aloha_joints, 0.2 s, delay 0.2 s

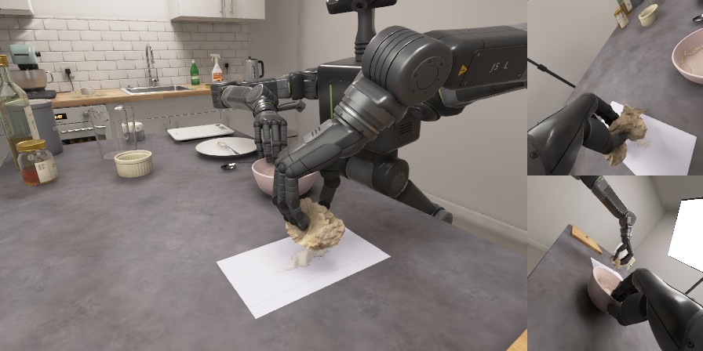R joints 91 30 -86 120 -137 33 -134, 422 117 952, 21 48 -85, 33 78 53, 0, tips 15 38 124, 20 52 125, 4 53 126, -13 60 121, -27 49 109. L joints -40 119 45 80 127 -54 -30, 562 394 976, -1 0 -100, -82 57 1, 12, tips 16 -29 125, 21 -56 126, 4 -56 126, -13 -51 122, -27 -51 109. Torso joints 205. Camera 808 702 1188, -47 -80 -37, -86 51 -2
[-0.702, 2.081, 0.781, 1.398, 2.224, -0.946, -0.527, 0.13, 0.016, -0.029, 0.125, 0.021, -0.056, 0.126, 0.004, -0.056, 0.126, -0.013, -0.051, 0.122, -0.027, -0.051, 0.109, 1.593, 0.522, -1.508, 2.101, -2.390, 0.580, -2.343, 0.00, 0.015, 0.038, 0.124, 0.020, 0.052, 0.125, 0.004, 0.053, 0.126, -0.013, 0.060, 0.121, -0.027, 0.049, 0.109, 0.205]

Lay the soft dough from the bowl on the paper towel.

[-0.748, 2.067, 0.767, 1.431, 2.210, -0.878, -0.532, 0.00, 0.015, -0.034, 0.124, 0.021, -0.053, 0.125, 0.004, -0.053, 0.125, -0.012, -0.048, 0.121, -0.027, -0.050, 0.109, 1.592, 0.521, -1.507, 2.101, -2.390, 0.580, -2.342, 0.00, 0.016, 0.053, 0.118, 0.020, 0.043, 0.121, 0.004, 0.047, 0.123, -0.013, 0.059, 0.121, -0.027, 0.050, 0.109, 0.205]
